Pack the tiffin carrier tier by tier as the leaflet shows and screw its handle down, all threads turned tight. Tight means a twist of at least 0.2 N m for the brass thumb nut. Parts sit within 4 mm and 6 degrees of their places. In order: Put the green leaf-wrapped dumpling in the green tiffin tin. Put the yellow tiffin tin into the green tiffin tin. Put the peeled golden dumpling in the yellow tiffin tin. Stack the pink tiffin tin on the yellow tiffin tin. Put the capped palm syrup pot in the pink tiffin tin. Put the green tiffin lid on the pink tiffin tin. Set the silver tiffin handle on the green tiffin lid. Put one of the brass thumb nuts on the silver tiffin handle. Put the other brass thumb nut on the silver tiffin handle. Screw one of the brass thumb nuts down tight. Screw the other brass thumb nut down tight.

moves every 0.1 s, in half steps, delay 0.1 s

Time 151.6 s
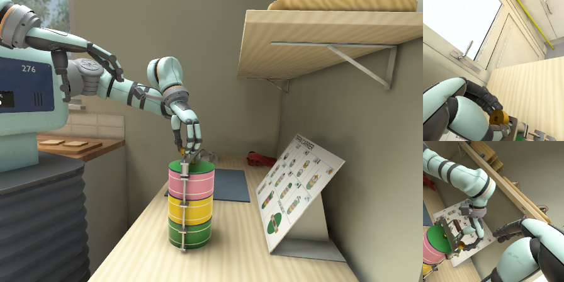C511 R444498362538591519581458540081t513490603i520589604m505590605e377495282 L485531385500600500428500569019t512476604i520445605m505444605e462511472

L498504501
L498504501
hold
hold
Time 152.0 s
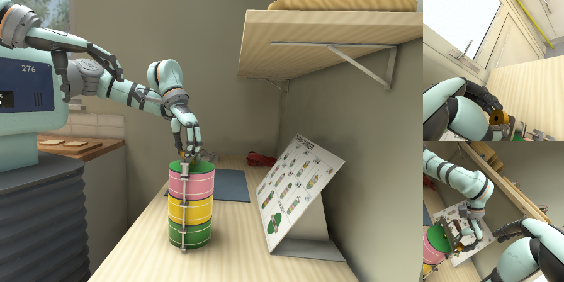C511 R444498362538591519581458540081t513490603i520589604m505590605e377495282 L485533385500600500428500569019t512476604i520445605m505444605e462512472

hold
L496504501
L496510501
L498506501
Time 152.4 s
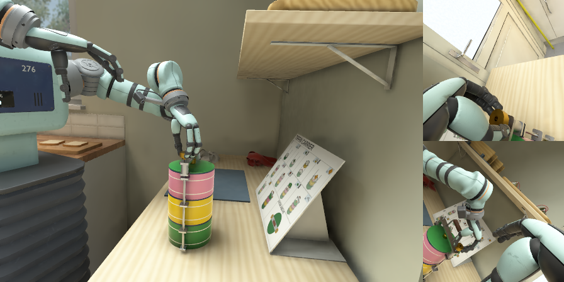C511 R444498362538591519581458540081t513490603i520589604m505590605e377495282 L485534385500600500428500569019t512476604i520445605m505444605e461513472

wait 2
Lt500495499i500501500m500503499
Lt500501500i500501500m500501500
Li500499500m500499500
Lt500502500i500498500m500498500
Lt500502500i500497500m500497500
Lt500503500i500497500m500497500
Lt500506500i500495500m500495500
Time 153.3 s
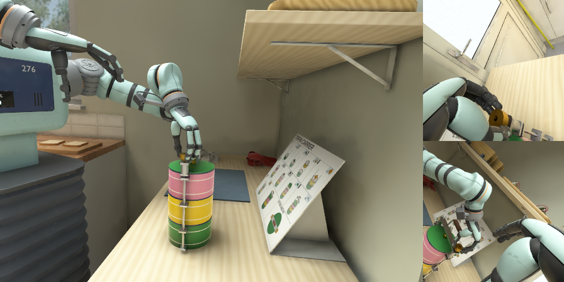C511 R444498362538591519581458540081t513490603i520589604m505590605e377495282 L485534385500600500428500569025t512479604i520443605m505441605e461513472

Li500495500
hold
hold
hold
hold
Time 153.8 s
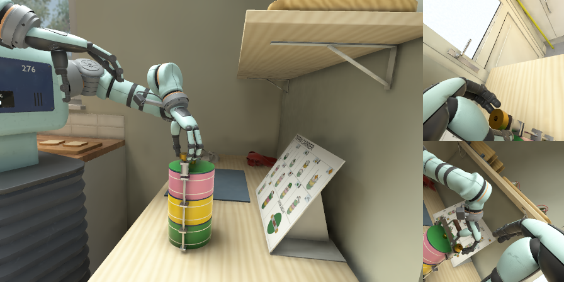C511 R444498362538591519581458540081t513490603i520589604m505590605e377495282 L485534385500600500428500569035t512485604i520437605m505437605e461513472

hold
L499470503t501502500i500497500m500497500
L499442509499498498500
L504430533496494495500m500498500e505468524
L513432563495490491500
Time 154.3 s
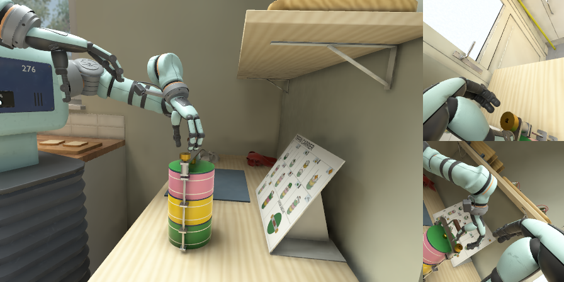C511 R444498362538591519581458540081t513490603i520589604m505590605e377495282 L485527387501600499427502568039t513486604i520435605m505435605e462509472

L518452587491488488500t500501500
L519474602489488489500
L519492608489486489500e450504600
L518502609492486490500e440508597
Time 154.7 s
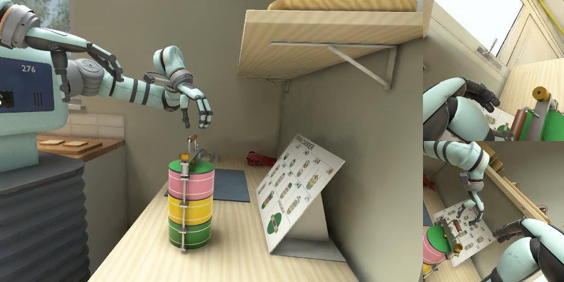C511 R444498362538591519581458540081t513490603i520589604m505590605e377495282 L490518406510599492422513561040t513487604i520435605m505434605e458505489

L515510608493486492500e431504594
L512514606493486492500e421502592
L510518605493486494500e418498582
L507522604494486496500e417498570
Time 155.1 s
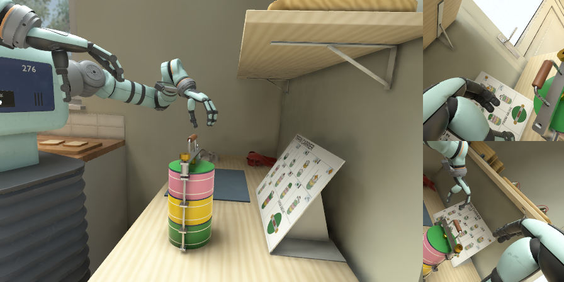C511 R444498362538591519581458540081t513490603i520589604m505590605e377495282 L494521430517598487417522551040t513487604i520435605m505434605e442506511

L505526603495486498500e416508560
L501530604496484500500e415520547
L498532603496484501500e419530535
L496534602496484501500
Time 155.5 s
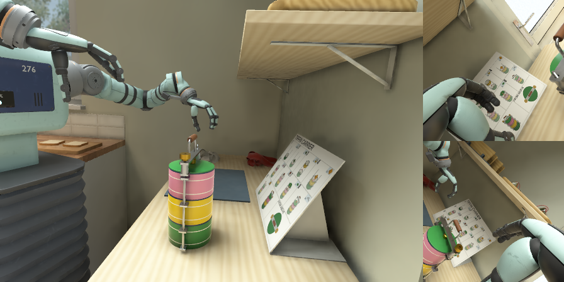C511 R444498362538591519581458540081t513490603i520589604m505590605e377495282 L495527453520597484412525541040t513487604i520435605m505434605e423508524

L494536603496482501500
L491536602499482503500
L489538600500482504500
L484540600500482506500
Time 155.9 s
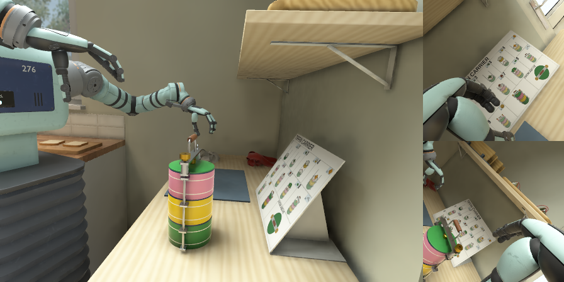C511 R444498362538591519581458540081t513490603i520589604m505590605e377495282 L494535475521597484408525529040t513487604i520435605m505434605e406515529

L482542599500482506500
L479542598501482508500e446522499
L477544596503482507500e452518497
L476544595503482507500e454512498
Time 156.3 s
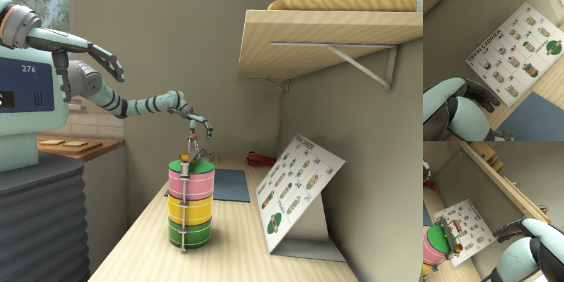C511 R444498362538591519581458540081t513490603i520589604m505590605e378495282 L490544497518597486403520517040t513487604i520435605m505434605e393519530

L473544593504482509500
L470544590504482509500
L467544589505480509500
L466546590506480511500
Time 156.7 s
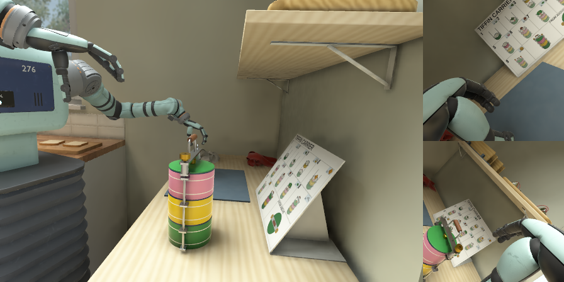C511 R444498362538591519581458540081t513490603i520589604m505590605e378495282 L484555518513599490401513504040t513487604i520435605m505434605e384521530

L465546588506482511500
L462546585506482511500
L460548581509482512500
L461548577509482512500
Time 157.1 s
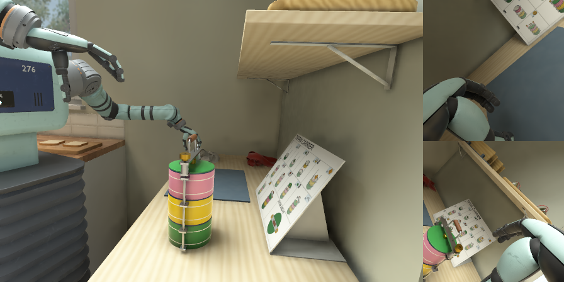C511 R444498362538591519581458540081t513490603i520589604m505590605e378495282 L476566538506600495401506491040t513487604i520435605m505434605e379521529

L467542560507484508500e493514492
L476532539505488507500e497516493
L488516519
L495504504503498501500
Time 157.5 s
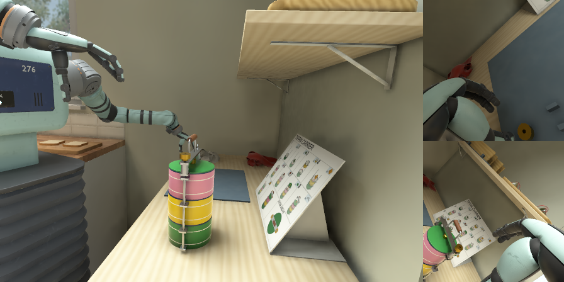C511 R444498362538591519581458540081t513490603i520589604m505590605e377495282 L470575550500600499402500481040t513487604i520435605m505434605e377524528

hold
hold
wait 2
L499496498
hold
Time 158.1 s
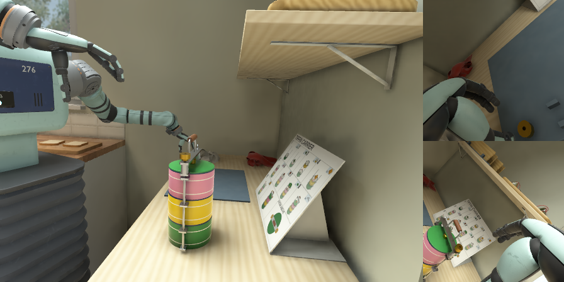C511 R444498362538591519581458540081t513490603i520589604m505590605e378495282 L470575550500600500402500480040t513487604i520435605m505434605e377524528

hold
L499516496
L499538496
L499550498
L497552499
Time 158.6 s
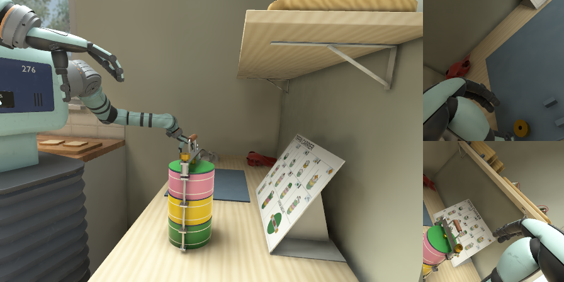C511 R444498362538591519581458540081t513490603i520589604m505590605e378495282 L470580549500600500402500480040t513487604i520435605m505434605e378526527

L499544498
L499532498
L497526499
L497520499
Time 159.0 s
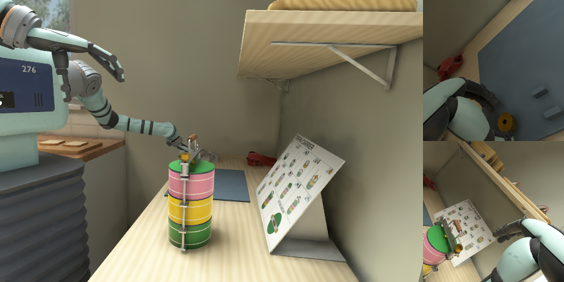C511 R444498362538591519581458540081t513490603i520589604m505590605e378495282 L470590550500600500402500480040t513487604i520435605m505434605e379532524

L497510499
hold
hold
Lt500497500i500502500m500503500
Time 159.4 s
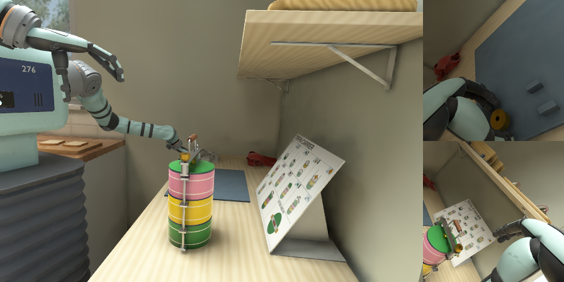C511 R444498362538591519581458540081t513490603i520589604m505590605e378495282 L470593550500600500402500480040t513487604i520435605m505434605e380533523

Lt500492500i500508500m500509500
Lt500498500i500501500m500501500
Lt500494499i500502500m500502499
Lt500498500i500502500m500504500
Lt500496500i500504500m500505500
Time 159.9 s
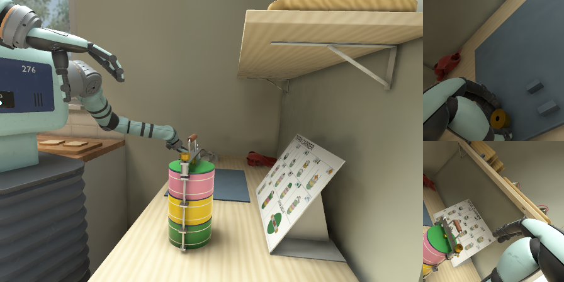C511 R444498362538591519581458540081t513490603i520589604m505590605e378495282 L470593550500600500402500480032t513482604i520438605m505438605e380533523

Li500504500
Lt500497500i500504500m500503500
Lt500501500i500499500m500501500
Lt500496499i500501500m500503499
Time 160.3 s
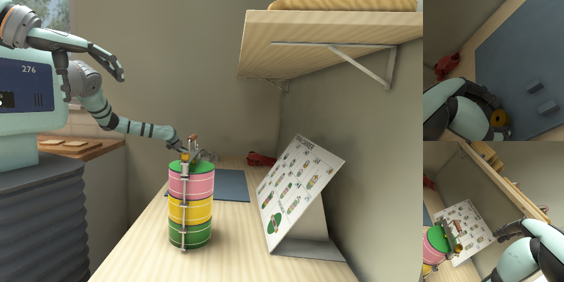C511 R444498362538591519581458540081t513490603i520589604m505590605e378495282 L470593550500600500402500480024t513479604i520442605m505443605e380533523

Lt500492498i500502499m500504498
Lt501490498i500504499m500505498
L499494498
L499482498t500492498i499503499m500506498
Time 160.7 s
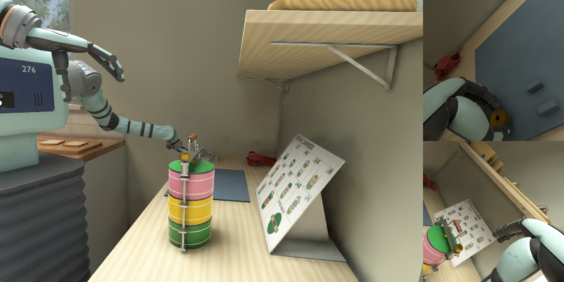C511 R444498362538591519581458540081t513490603i520589604m505590605e378495282 L470593550500600500402500480021t513477604i520444605m505444605e380533523

L497466499
L497462499t499492498i499504499
L499466498t499495499i500502500m500505499
L497478499
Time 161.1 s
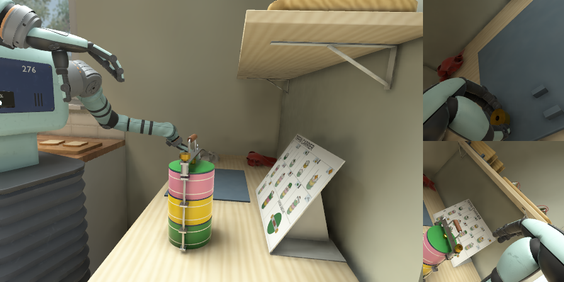C511 R444498362538591519581458540081t513490603i520589604m505590605e378495282 L470588550500600500402500480020t514477604i519444604m506444605e379531524

Li500501500
L499496498
hold
L499490496
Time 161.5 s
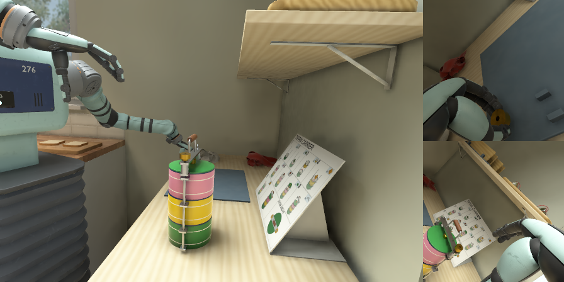C511 R444498362538591519581458540081t513490603i520589604m505590605e378495282 L470586550500600500402500480021t513477604i520444605m506444605e379529525

L500470489
L505448479498500501500
L514432458496502501500
L523428436496504501500t500493498i500502500e511476513
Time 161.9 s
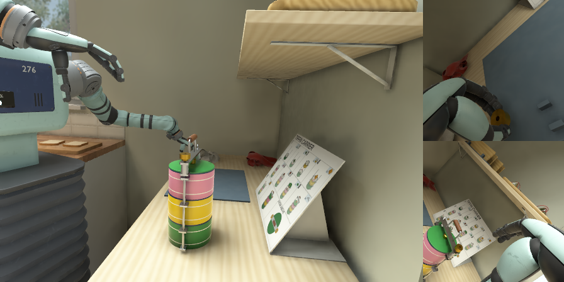C511 R444498362538591519581458540081t513490603i520589604m505590605e378495282 L471579546500600499402500480021t513477604i520444605m506444605e378527527

L528434421497506503500t500492498
L530440416494506502500t500491498i500503500m499506498
L531446411494504502500i499503499
L529450408494504502500t500490498i499504499m500507498
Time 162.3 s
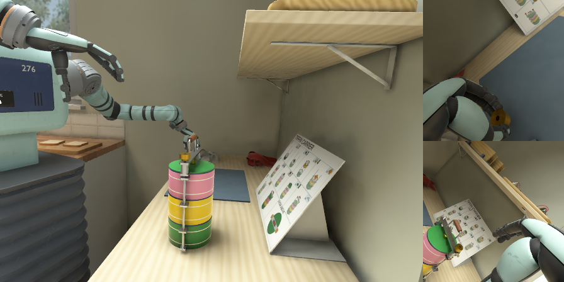C511 R444498362538591519581458540081t513490603i520589604m505590605e377495282 L478565529498600497401498484020t513477604i520444605m505444605e381521529

L527450407496504501500
L527452407496504501500
L526454405496504501500
L523454404496504501500
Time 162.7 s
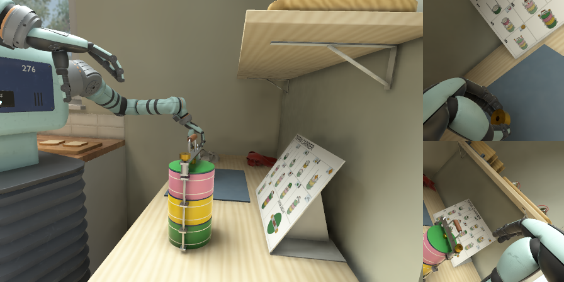C511 R444498362538591519581458540081t513490603i520589604m505590605e378495282 L484556509496600495401496487020t513477604i520445605m506444606e391516531

L522454404498504501500e565474497
L522456404498504501500
L519456403498504501500
L516456402
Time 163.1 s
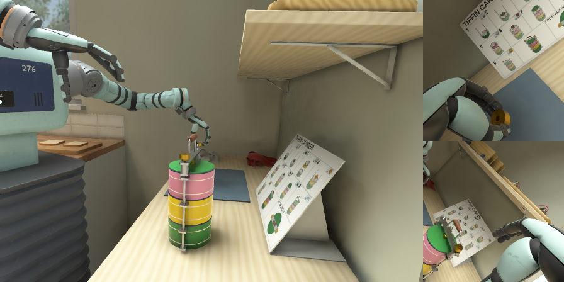C511 R444498362538591519581458540081t513490603i520589604m505590605e378495282 L490547487495600494401495489020t513477604i520445605m506444606e406510531

L512456401497502499500
L510454402499502498500e577464471
L508454401e580478461
L508456401499502498500e579494453
